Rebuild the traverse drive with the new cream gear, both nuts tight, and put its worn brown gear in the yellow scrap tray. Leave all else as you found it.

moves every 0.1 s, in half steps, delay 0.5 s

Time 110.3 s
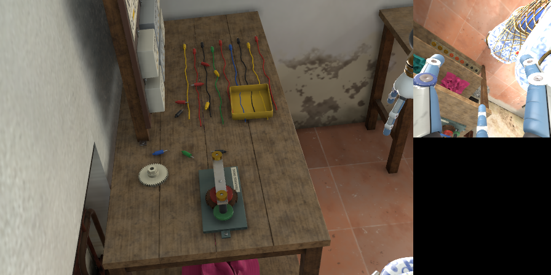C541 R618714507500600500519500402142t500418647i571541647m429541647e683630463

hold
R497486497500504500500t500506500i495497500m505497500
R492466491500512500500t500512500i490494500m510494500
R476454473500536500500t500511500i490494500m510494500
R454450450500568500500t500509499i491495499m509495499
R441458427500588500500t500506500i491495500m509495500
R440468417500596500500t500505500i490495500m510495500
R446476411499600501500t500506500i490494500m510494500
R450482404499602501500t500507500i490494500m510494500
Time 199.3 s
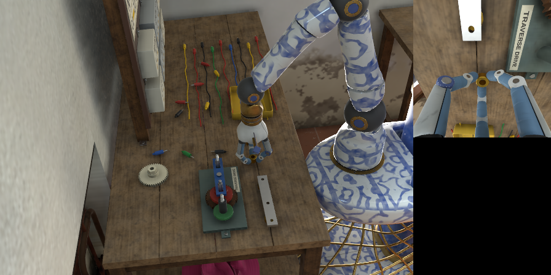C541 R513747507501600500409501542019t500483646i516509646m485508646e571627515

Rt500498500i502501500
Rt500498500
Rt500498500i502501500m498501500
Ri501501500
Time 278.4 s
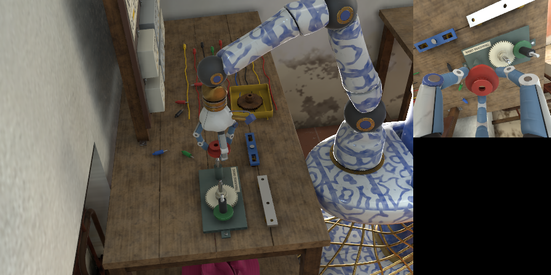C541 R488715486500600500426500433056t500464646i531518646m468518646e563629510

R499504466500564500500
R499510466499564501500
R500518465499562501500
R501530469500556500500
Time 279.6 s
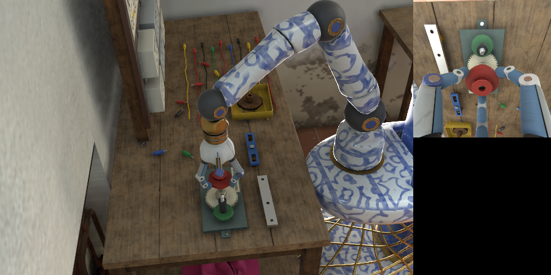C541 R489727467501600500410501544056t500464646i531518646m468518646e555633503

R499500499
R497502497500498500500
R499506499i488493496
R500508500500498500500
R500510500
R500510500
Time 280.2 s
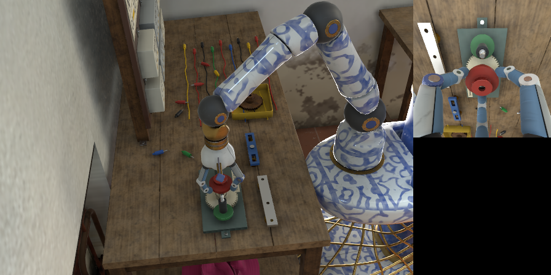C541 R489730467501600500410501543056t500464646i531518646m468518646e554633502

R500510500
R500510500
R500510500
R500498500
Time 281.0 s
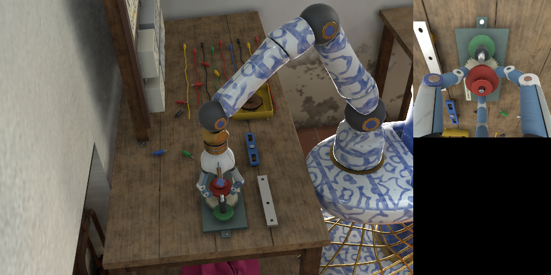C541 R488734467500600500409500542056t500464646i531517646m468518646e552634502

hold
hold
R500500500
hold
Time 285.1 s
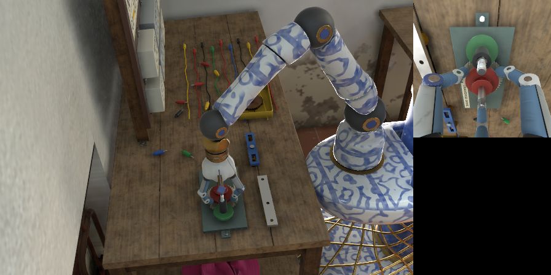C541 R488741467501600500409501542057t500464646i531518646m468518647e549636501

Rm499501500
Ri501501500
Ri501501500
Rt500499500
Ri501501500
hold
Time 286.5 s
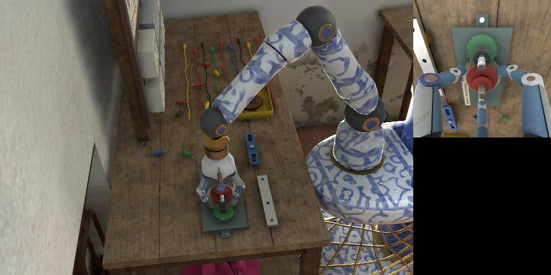C541 R488737467500600500409500542066t500459646i535520646m465520647e551635502

R541496592499474499500i496498499m504497499
R542512597499474499500t500507498i491495498m509495497
R544524598501472499500t500501500i499499500m502499500
R544530595501472499500m498501501
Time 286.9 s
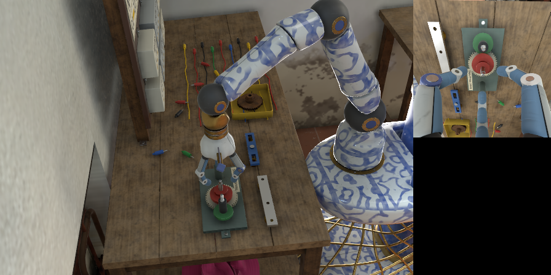C541 R489721469500600500409500541060t500462646i533519646m468519647e558631503

R543538594501474499500
R540546591501474499500
R535556582500476500500
R532564574500480500500
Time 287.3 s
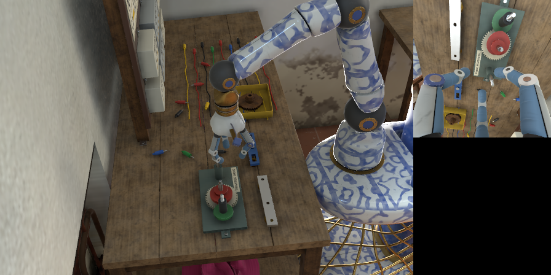C541 R497718487500600499403500524048t500467646i528516646m473516646e570627508

R525562553501486499500
R513550529503492500500
R505532509503496500500
R501512501
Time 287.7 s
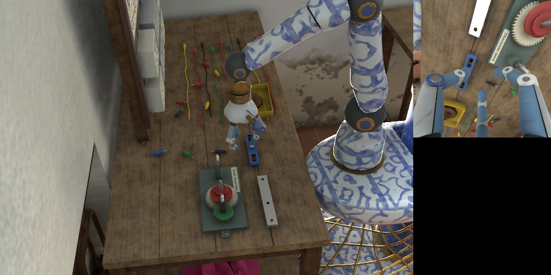C541 R505726507500600499400500505050t500467646i529516646m472516647e577626510

R500502500
hold
hold
R500508500
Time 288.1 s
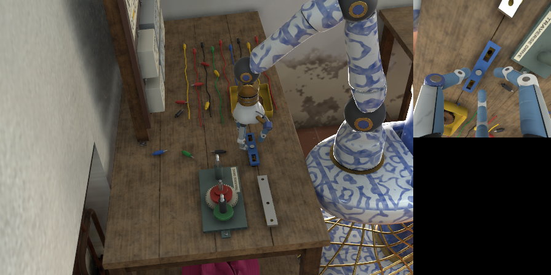C541 R511739518500600499400500493050t500467646i529516646m471516647e574626512

R500524500
R500532500
R500528500
R500518500
R499508501
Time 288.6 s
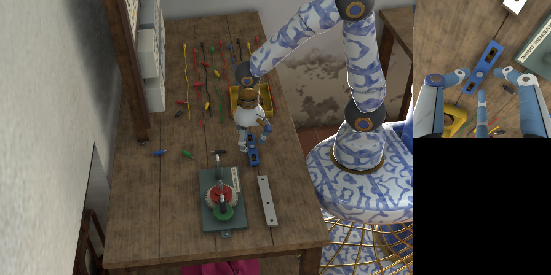C541 R511741519500600500400500493050t500467646i529516646m471516647e573626513

hold
Rm501500500
Rt500506500i495498500m505497500
Rt500511500i491495500m509495500
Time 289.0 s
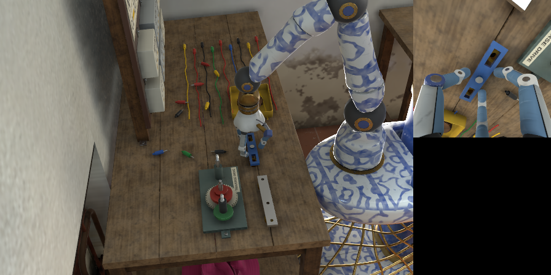C541 R511747519501600500400501493050t500467646i529516646m471516647e569627514

Rt500502500i497498500m504498499
Rt500505498i493496498m508495497
Rt500508496i491494495m510493495
Ri491494497m508494497
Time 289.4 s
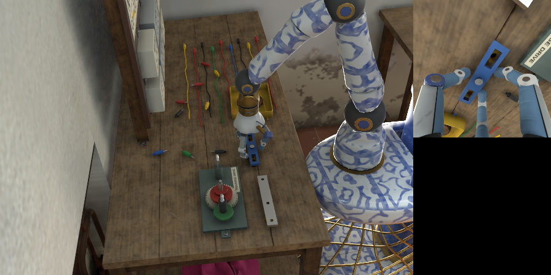C541 R511748519500600500400500493050t500467646i529516646m472516647e568628514

Rt500510497m506494498
Ri497495499m503494499
Ri498494498
Rt500509497m503493498
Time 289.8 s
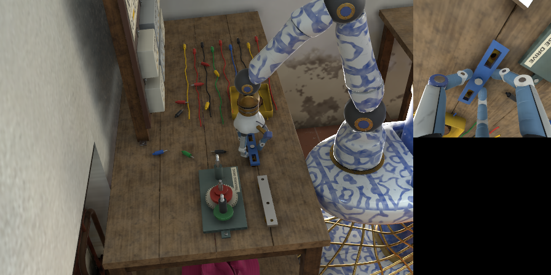C541 R511748519500600500400500493036t500472646i522513646m479513646e568628514

hold
R500486500i498493499m502492498
R500466500
R495440491
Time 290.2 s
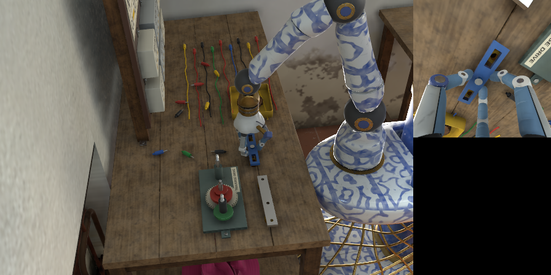C541 R511748519500600500400500493032t500473646i518513645m482513645e568628514

R484420477i499493498m502493498
R474418459
R463428445
R455442433499498499500
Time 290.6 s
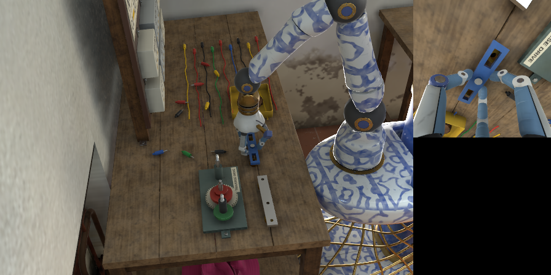C541 R511746519500600500400500493032t500473646i519512645m482512645e569628514

R450450424i500493498m501493498
R448462423
R446470420t500509497i494496497m507495497
R447484421
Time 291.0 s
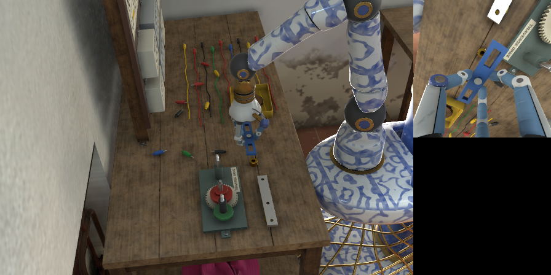C541 R507730513500600500400500493032t500472647i519512645m481512645e576626511

R448498423499498501500
R460514439i496495498m504495498
R473526462
R488522484
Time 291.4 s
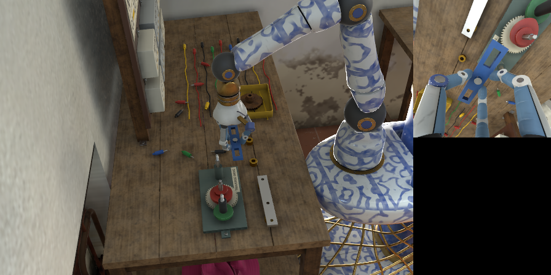C541 R496720497501600500400501492032t500472647i519511645m482511645e571627509

Rt500510497i498495499m502494498
R500500500500500500500
hold
hold
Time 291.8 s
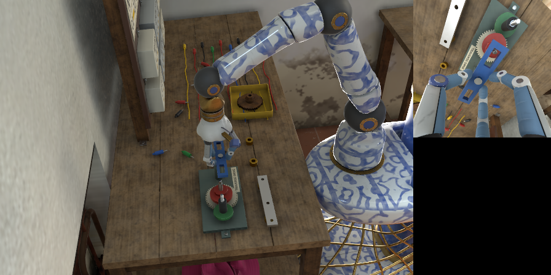C541 R486721482501600500400501491030t500472647i517512644m484512645e560631507

R500500500i498494498m502493497
R497504503500500497500e487506506
R497508503502502496500
R497508503t500509497i496496498m504495498
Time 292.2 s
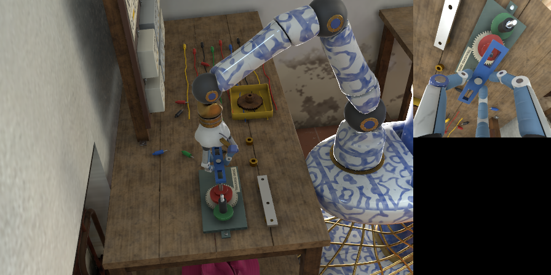C541 R485723481501600499400501491030t500472647i517512645m484512645e557632506

R501510499
R501510499
R500510500
R500510500
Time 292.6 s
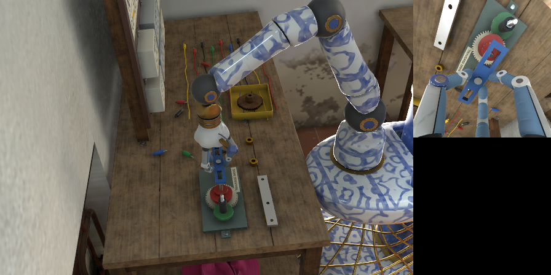C541 R485724481502600500400502491030t500472647i517512644m484512644e556632507

R500510500
R500510500
R501510501
R501510501
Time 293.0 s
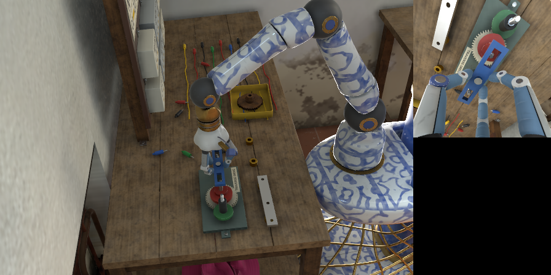C541 R485727481503600500400503492029t500472647i516512644m484512644e554633507

R500510500
R500510500
Ri498495498
hold
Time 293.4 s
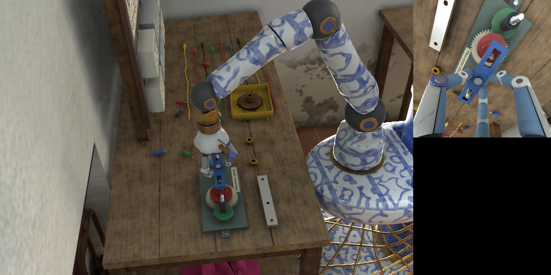C541 R485729481503600500400503492029t500472647i516512644m484512644e553633507

hold
R500510500
R500522500
R500524500
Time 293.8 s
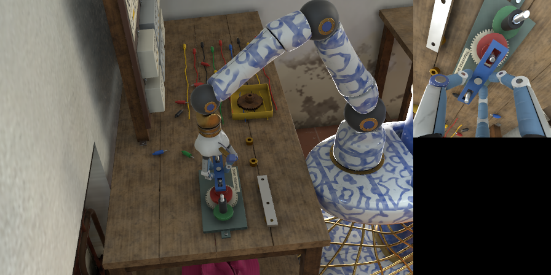C541 R485732481503600500400503492029t500472647i516512644m484512644e552634507

R500520500t500507497i498497498m503496498
R500512500t500502499i499499499m501499499
Rt500499500i501500500m499500500
Rt500499500i501500500m499500500
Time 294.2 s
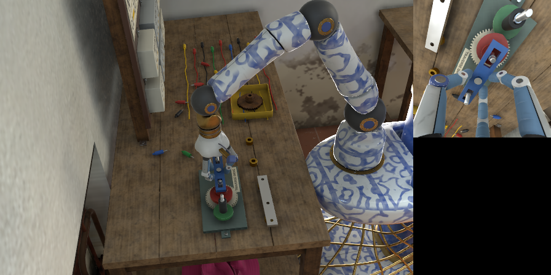C541 R485733481503600500400503492029t500472647i516512644m484512644e552634507

Rt500498500i502501500m498501500
Rt500498500i503501500m497501500
Rt500498500
Rt500499500i503501501m497501501
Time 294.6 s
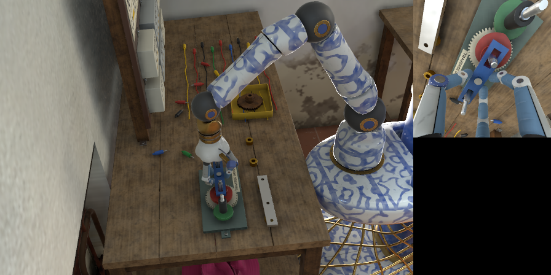C541 R485737481503600500400503492031t500471647i517513644m484513644e550635507

Rt500501500i504501502m495501502
Ri505501502m495501502
Ri505501502m495501501
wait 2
R500478500
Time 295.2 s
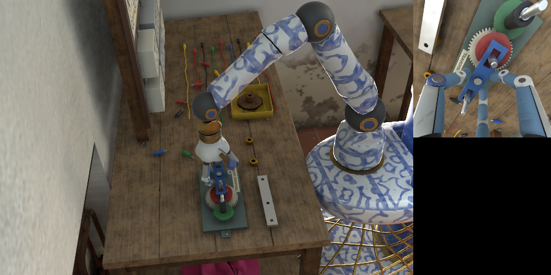C541 R485737481503600500400503492037t500468647i520514644m481514645e550635507

R500454500m499500500
R501432501
R503424503t500504500i498498500m502499500
R515436513500506500500t500503499i497498499
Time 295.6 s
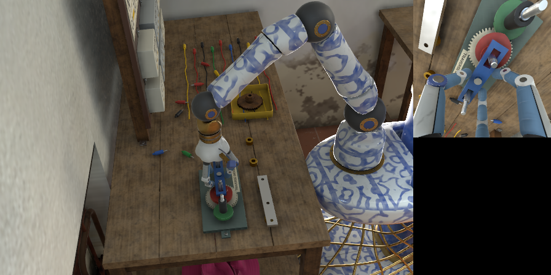C541 R485737481503600500400503492043t500470647i525515646m475515646e550635507

R530456527500516500500t500506498i493496498m507496498
R549484545500526500500t500501500i499500500m499500500
R560506556500532500500t500503499i497498499m503498499
R565524562501536501500t500499501i501501501m499500501
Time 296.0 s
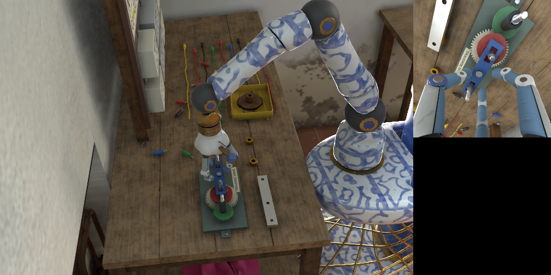C541 R485728481503600500400503492044t500470647i525515647m474515646e554633507

R567538561501536501500t500501500i498499500m502498500
R564552558500534500500t500504499i494496498m506496498
R558564555500532500500t500499501i501501501m500500501
R546574545500526500500t500498501
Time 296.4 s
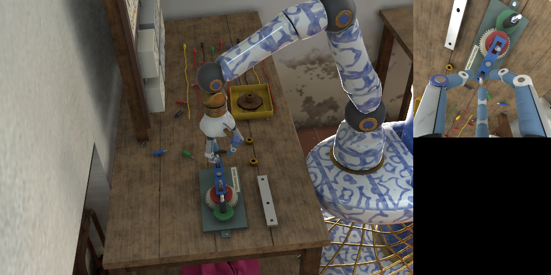C541 R491719486502600500400502503034t500475646i521512646m478513645e564629508

R535576533500518500500
R521564516500510500500i502501500
R508544506m499501500
R503522503
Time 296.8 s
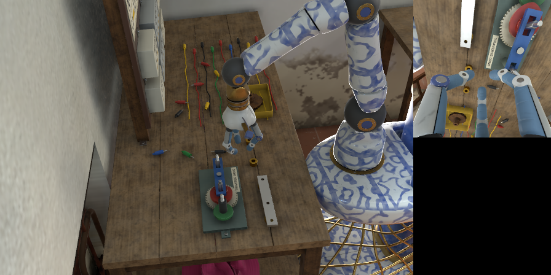C541 R505727499501600499404501528031t500476646i520511646m479511646e576626509

hold
R500500500
hold
hold
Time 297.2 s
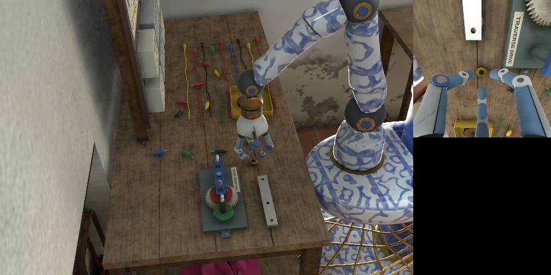C541 R512742507500600499409501542035t500474647i522513647m478512647e574626510

hold
R500512500
R500522500
R500524500
R500520500
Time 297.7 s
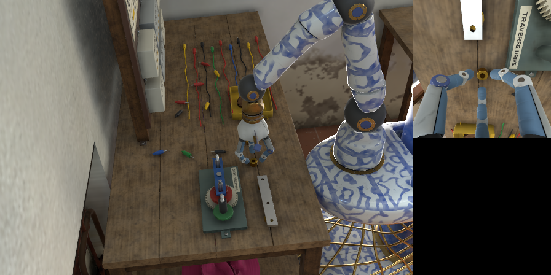C541 R513745507500600499409501542036t500474647i522513646m478513647e572627510

R500512500501502501500
hold
hold
Rt500503500i498499500m503498500
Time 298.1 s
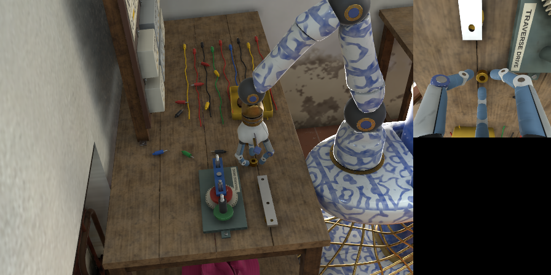C541 R513748507500600499409501542036t500474647i522513646m478513647e570627511

Rt500506500i493496500m505497500
Ri492495500
Rt500506500i496497500m505497500
Rt500505500i497498500m505497500
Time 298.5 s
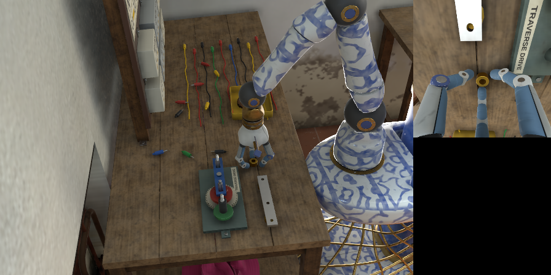C541 R513750507500600500410500543036t500474647i522513646m478513647e568628511

Rt500504498i496498498m505497498
Rt500506497i492495496m508495496
Rt500507496i490494494m509494494
Ri491495495
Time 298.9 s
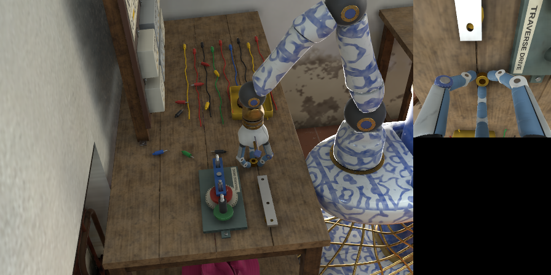C541 R513750507500600500410500543024t500480647i516510647m482510647e568628511

hold
Rt500507497
hold
Ri491496496
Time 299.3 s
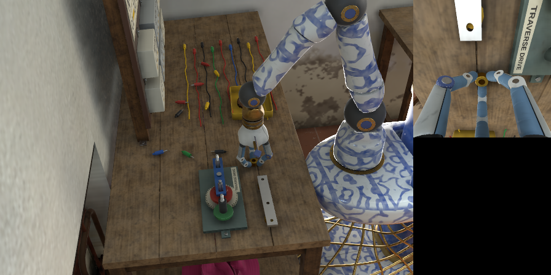C541 R513750507500600500410500543020t500482646i515508646m484509647e568628511

R500496500t500508497m509494496
R500474500i491495496
R496448496
R484428474
R470418452
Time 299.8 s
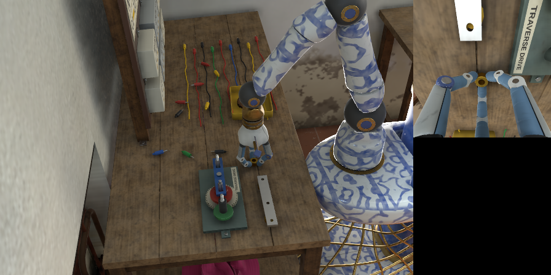C541 R513750507500600500410500543019t500482646i515508646m485509646e568628511

R456424434
R448434423
R443446414
R442454412
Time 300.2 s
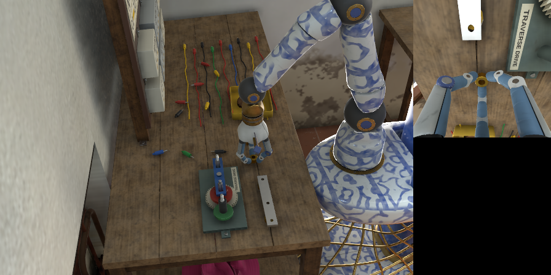C541 R512745507500600500410500543019t500482646i515508646m484509646e573627510

R440468411
R442484412
R459508434
R476524462
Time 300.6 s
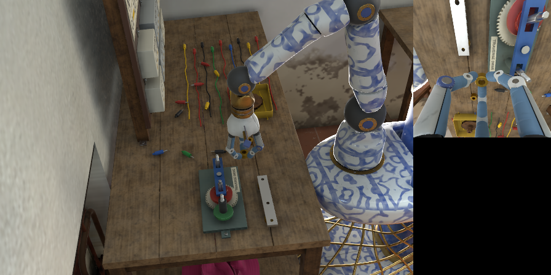C541 R504728494500600500410500543019t500482646i515508646m484509646e574626508

R488520484e479508500
hold
hold
hold
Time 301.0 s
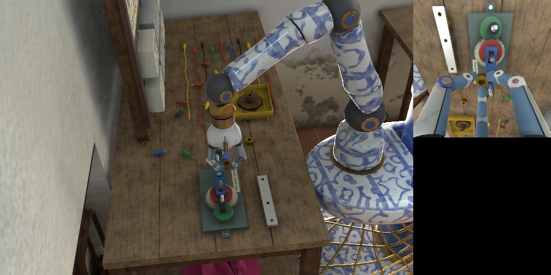C541 R492721475500600500410500543019t500482646i515508646m484509646e562630504

R500500500
R500502500
R499506499
R499508499
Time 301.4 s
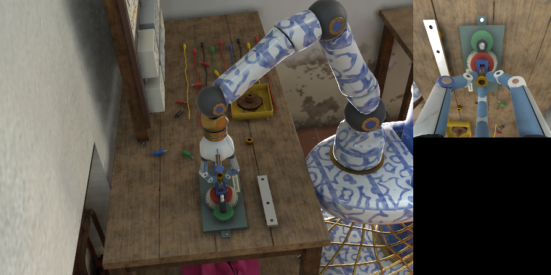C541 R488725470500600500410500543019t500482646i515508646m484509646e556632503

R499510499
R501510499
R500512500
R501512501
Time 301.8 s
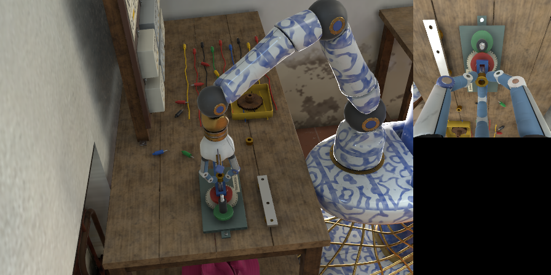C541 R488725469500600499410500543019t500482646i515508646m484509646e556632503

R500510500
R500508500
hold
hold
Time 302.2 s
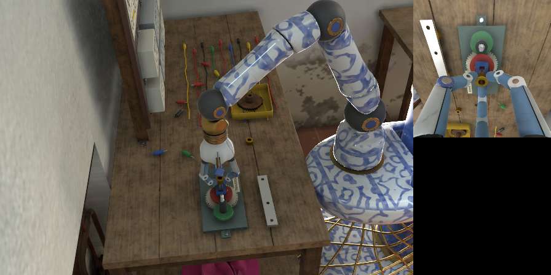C541 R488727469500600499410500543019t500482646i515508646m484509646e555632503

hold
R500512500
R500524500t500506497i493497496m507495496
R500518500t500502499i497499499m502498499
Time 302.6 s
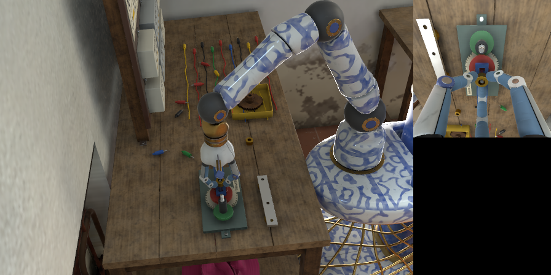C541 R488730469500600499410500543019t500482646i515508646m484509646e554633503

Rt500499500i501500500m499500500
Rt500499500i501500500m499501500
R500500500t500498500i502501500m499501500
Rt500498500i502501500m498501500
